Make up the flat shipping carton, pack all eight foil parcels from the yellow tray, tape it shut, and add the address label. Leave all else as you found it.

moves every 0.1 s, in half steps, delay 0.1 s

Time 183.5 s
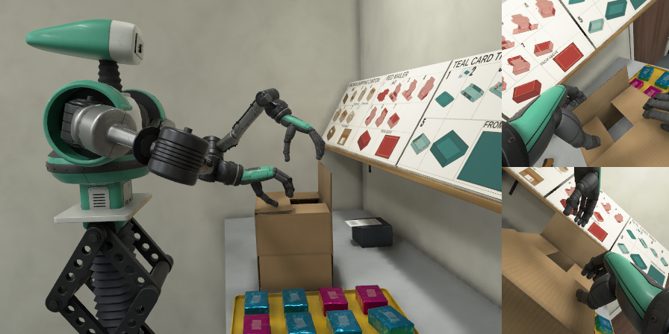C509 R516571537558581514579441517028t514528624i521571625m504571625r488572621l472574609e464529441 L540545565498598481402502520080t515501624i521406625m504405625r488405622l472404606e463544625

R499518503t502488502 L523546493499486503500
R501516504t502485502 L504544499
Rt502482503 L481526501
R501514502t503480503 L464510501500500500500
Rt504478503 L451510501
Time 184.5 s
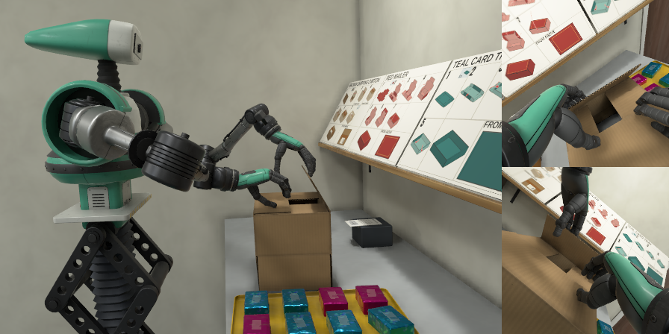C509 R515571537560579515577438517029t514527623i521571625m504571625r488572621l472574609e464529441 L527559563500598479401502510082t515501624i521404625m504403625r488404621l472404606e451554632

Rt505474502 L477564500i500503501r500502500
Rt505473501 L487562500m500505501
Rt505472501 L496554501i500499500
L501542502i500498500r500499500
Rt505472501 L503526501
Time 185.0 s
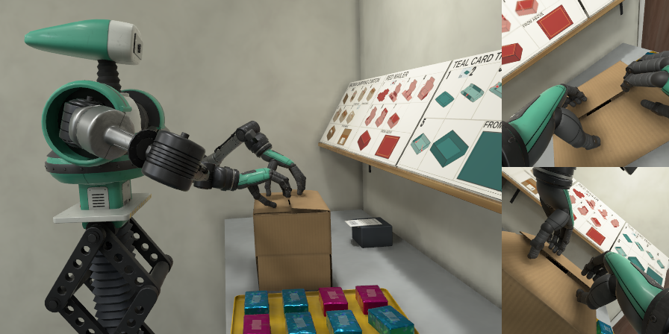C509 R515571537560579515577438517030t515526623i521571625m504571625r488572621l472574609e464529441 L522571563500598479401502510079t515501624i521408626m504406625r488406621l472404606e445558634

Rt505471501
Rt505471501
Lm499502502
Rt505470501 L505502502500500500500m499501502
Rt506470500
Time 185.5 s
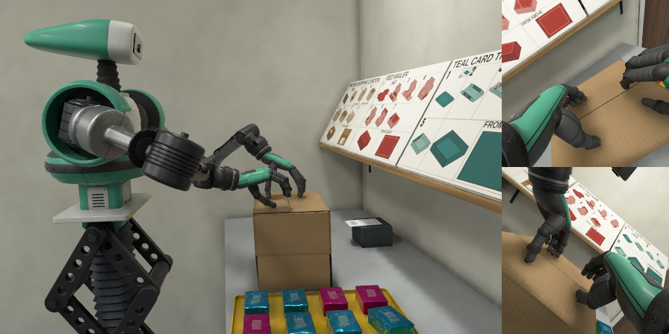C509 R515571537560578515576438517031t515525624i521571625m504571625r488572621l472574609e464529441 L522572563502598480401504510079t515501624i521406626m504407625r488405621l472404606e444559634

hold
Rt506469500 Lm500499501
L505502502500500500500
Rt505468500
Lm500498500
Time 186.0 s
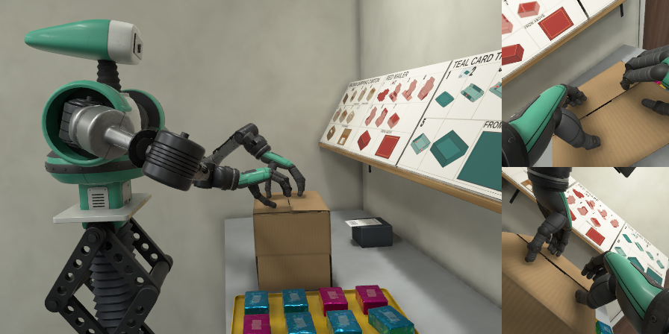C509 R515570537560578515576438517032t515524624i521571625m504571625r488572621l472574609e464529441 L522571563503598479401505510079t515501624i521406626m504408626r488405621l472404606e443559635

Lm499497500
Rt505469499 L504506500m499497499
R501514502 Lt500504500i500496499m499492499r500496500l500497499
R499486496 Lt500509499i500490499m499485499r500490500l500493497
R502456489499500509500 L505508502500500504500t500509499m500485499
R512432474500500517500t502482498e486450469 L501514502499500509500m500487500l500496498
R518420463501500525500t498501500e479436461 L498512501500500511500t500502500m500494500
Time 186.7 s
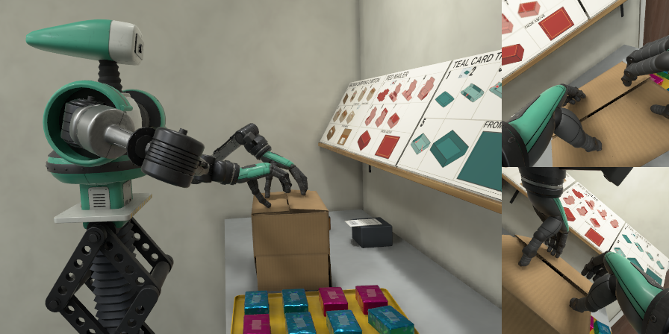C509 R516564535556582515580442518059t520497624i521571625m504571625r488572621l472574609e462523437 L523571564502598479401504510096t515509623i521396625m504393624r488396622l472398604e444559634

R523416459500500530500t496521501e475434462 L497504499m499497500
R524424461500500530500t495524501e476442470 L497492499m499500500
R522438468501500525500t497519500e482452479 L496482500t500502499m500503500
R516458479500500517500 L494476500m500505501
R505480490499500509500 L491470499m500506501r500503501
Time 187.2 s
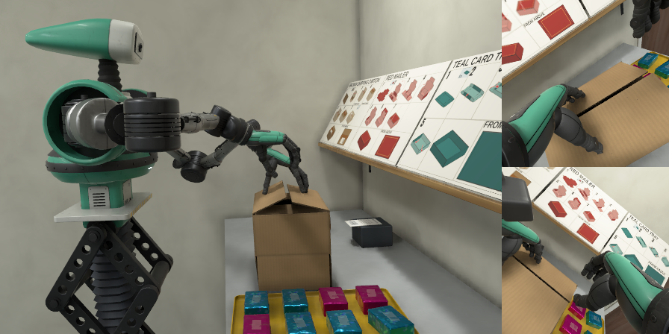C509 R520546526536592515591462517038t515518625i521571625m504571625r488572621l472574609e457510430 L522569564499598479400501510096t515511623i521396625m503388624r488393621l472397603e445557634

L493462498m500506501r500504501
L494460500t500499501m500505501r500503501
L496454500r500501500
L500448500m500501500r500499500
L500454500
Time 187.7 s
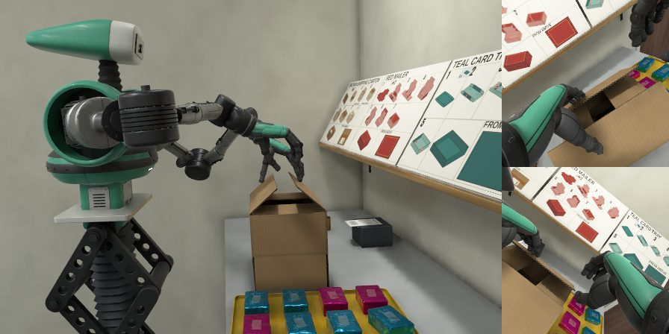C509 R520544524532593515592465518034t515522625i521571625m504571625r488572621l472574609e457509430 L520557564498598479401500510096t515511623i521396625m504396626r488396622l472397603e450554633

L500476500
hold
hold
hold
B499504500
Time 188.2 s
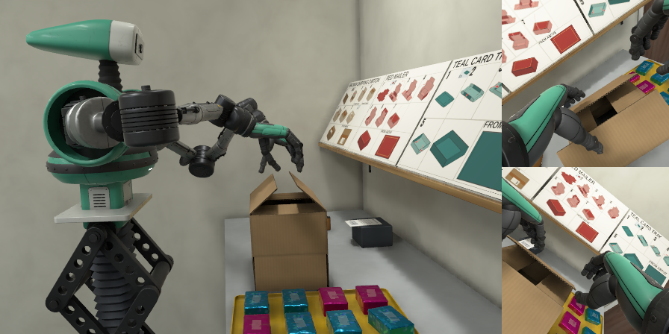C509 R521544524532593515592465518034t515522625i521571625m504571625r488572621l472574609e457509430 L520553564498598479401500510096t515511624i521396625m504396625r488395622l472397603e452553632

B496512500
R500498504 B493521500
B490528500
B487535501
B485540501
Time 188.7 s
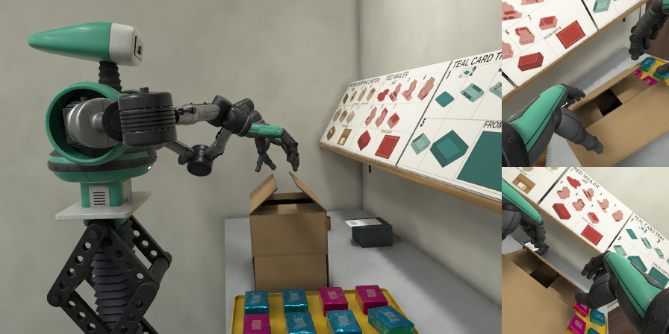C509 R516544536532594515592466518034t515522625i521571625m504571625r488572621l472574609e452509442 L515553576498598479401500510096t515511624i521396625m504396625r488395622l472397603e447553645

B485543500
B485545500
B485545501
B485542501
B486538501
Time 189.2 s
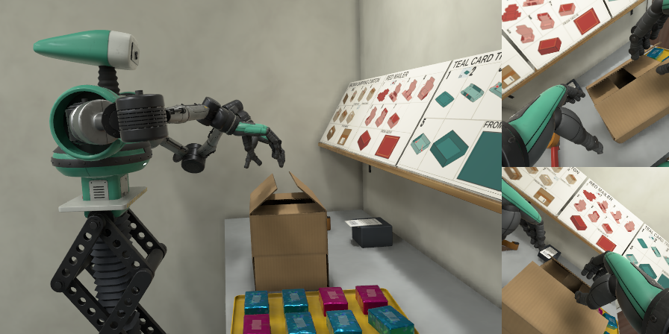C509 R507544561532594515592465518034t515522625i521571625m504571625r488572621l472574609e444509466 L506553600498598479400500510096t515511624i521396625m504396625r488395622l472397603e438553668

B489532501
B492524500
B494516500
hold
hold
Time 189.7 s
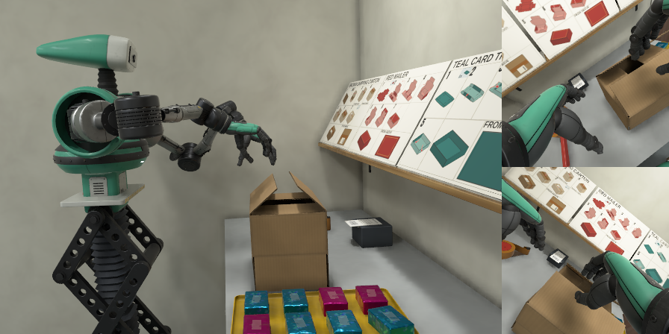C509 R503544573532594515592465518034t515522625i521571625m504571625r488572621l472574609e439509477 L502553612498598479400500510096t515511624i521396625m504396625r488395622l472397603e433553679

hold
hold
hold
hold
L519524523505514496500t500496501i500508501m500505500r500505500l500504502
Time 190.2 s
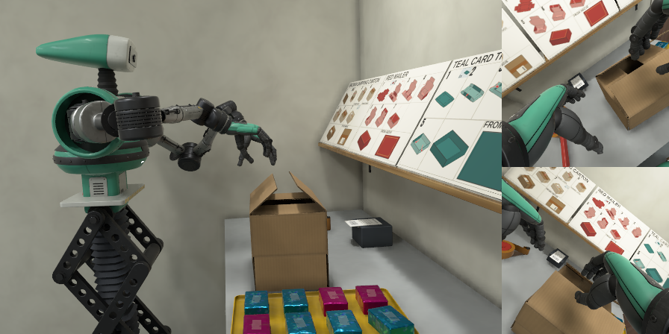C509 R503544572532593515592465518034t515522625i521571625m504571625r488572621l472574609e439509477 L502553611498598479400500510096t515511624i521396625m504396625r488395622l472397603e434553679

L541552542511530489500t500490501i500513501m500511500r500510500l500508504
L552568559514540486500t500488500i500513500m500512500r500512500l500508504
L551574568515546484500t499489500i500510500m500512500r500512500l500507503
L543576574515548484500t499490500i500510500m500512500r500512500l500508503
L532574574513550482500t500495500i500505500m500505500r500505500l500510502
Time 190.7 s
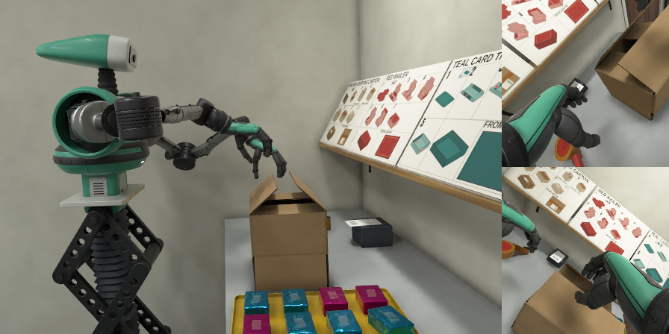C509 R503544572532593515592465518034t515522625i521571625m504571625r488572621l472574609e439509477 L514570626504600491411508546067t515495625i521414626m504413625r488412622l472408608e426552688

L525570572513550482500t500496500i500504500m500505500r500505500
L520566570513548482500t500496500r500503500
L516562566513548482500t500496500
L514560567515548482500t500498500i500502500
L510556567515548482500t501492500i500505500m500503500
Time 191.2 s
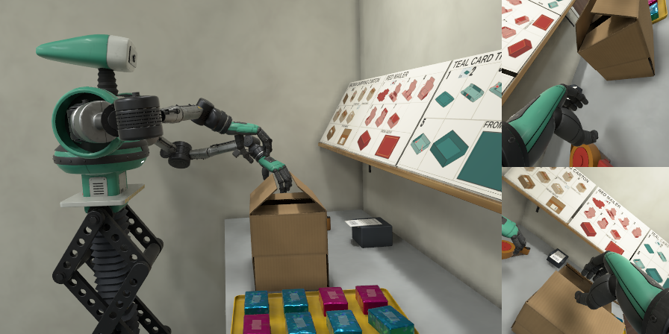C509 R503544572532593515592465518034t515522625i521571625m504571625r488572621l472574609e439509477 L521588645519598498443512581056t515489624i521418626m504418625r488417622l472416609e421552692

L503556565515548482500t500498500i500501500m500501500
L496558563515548482500t500501500i500498500
L492558565515548482500t500503500m500499500
L486558565514548480500
L483558562515548482500
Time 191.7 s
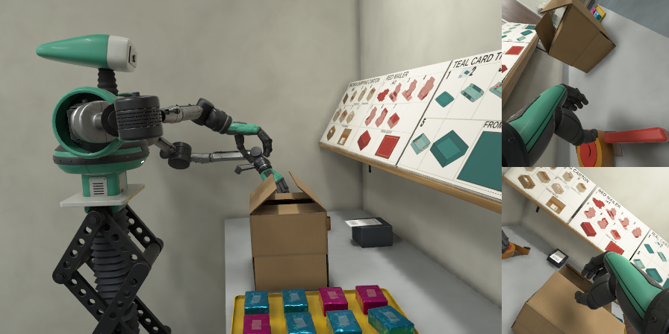C509 R503544572532593515592465518034t515522625i521571625m504571625r488572621l472574609e439509477 L520603663536593498486507599055t515488625i521418626m504419625r488417622l472416609e421553691

L484552553513540484500
L488538541510530488500
L493520522506516493500
L498504507
L500498500
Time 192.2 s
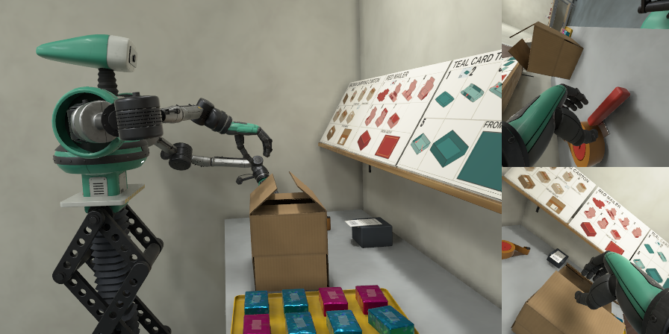C509 R503544572532593515592465518034t515522625i521571625m504571625r488572621l472574609e439509477 L518612672544590496510500600055t515488625i521418626m504419625r488417622l472416609e422553690

L500498500500500500500
hold
hold
L503518497t500497500i500503500m500503500r500503500l500502500
L506536493t500495500i500505500m500505500r500505500l500505500
L505546492i500505500m500505500r500505500
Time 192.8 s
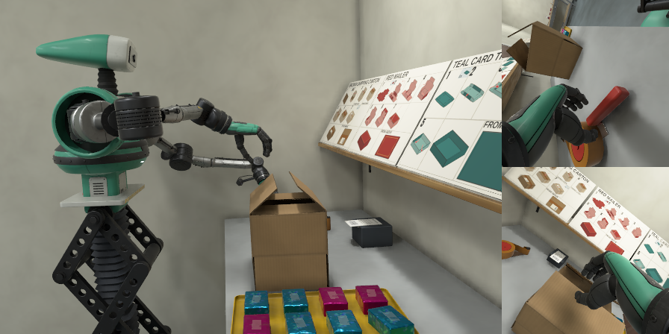C509 R503544572532593515592465518034t515522625i521571625m504571625r488572621l472574609e439509477 L519616671543590495510501600050t515486625i521421626m504421625r488420622l472418609e423554688

L505546492t500495500i500505500m500505500r500505500l500504500
L506542493t500496500i500506500m500505500r500505500l500505500
L505534496t500496500i500506500m500505500r500505500
L503518497t500496500i500506500m500505500r500505500l500505500
Lt499496500i500506500m500505500r500505500l500505500
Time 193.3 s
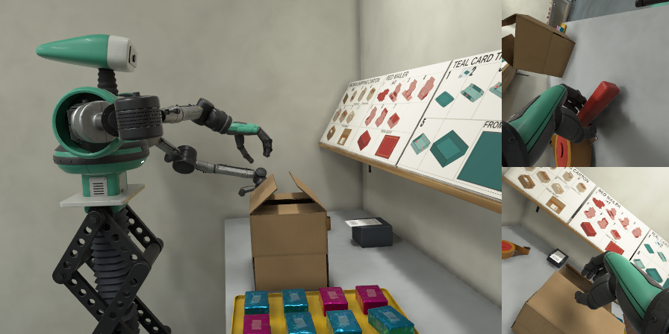C509 R503544572532594515592465518034t515522625i521571625m504571625r488572621l472574609e439509477 L520626670543590495510501600035t516480625i521429626m504429625r488428622l473425609e428556683

Lt499495500i500506500m500505500r500505500l500505500
Lt500495500i500506500m500505500r500505500l500505500
Lt500495500i500506500m500505500r500505500l500505500
Lt500495500i500506500m500505500r500505500l500505500
Lt500494500i500502500m500505500r500505500l500505500
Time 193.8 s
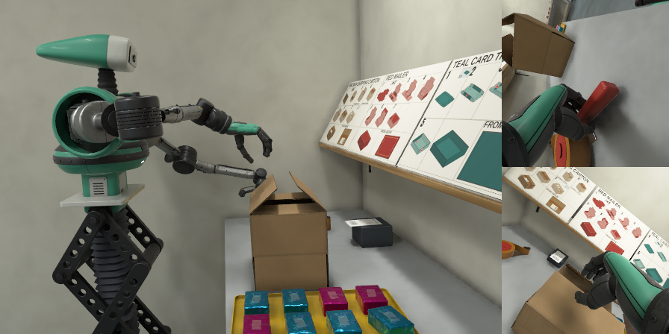C509 R503544572532593515592465518034t515522625i521571625m504571625r488572621l472574609e439509477 L520625670544590496509500600021t515473625i521438626m504437625r488436622l473433609e427556683

Lt500499500i500501499m500505500r500505500l500505500
Lt500493498i500506498m500502499r500507500l500508500
L497500499500498500500t502481494i499513496m500504498r500503499
L487500481500484500500t503469488i499517494m501506496r500505498
L473498461500470500500t504467487i499517494m501507497r500506498
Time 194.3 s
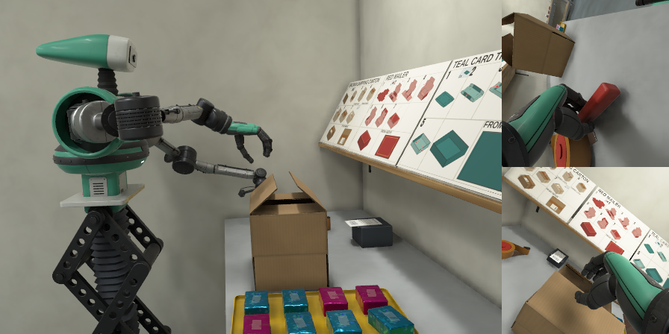C509 R503544572532594515592466518034t515522625i521571625m504571625r488572621l472574609e439509477 L519626668544590498505500600017t515472625i521440625m504439625r487440622l473443609e424557684

L462498444500462500500t504467487m501508497r501505498l500501500
L459498436500456500500i499518493r501505498
L462498433500452500500r501505498
L467498433499452498500
L470498437499454498500
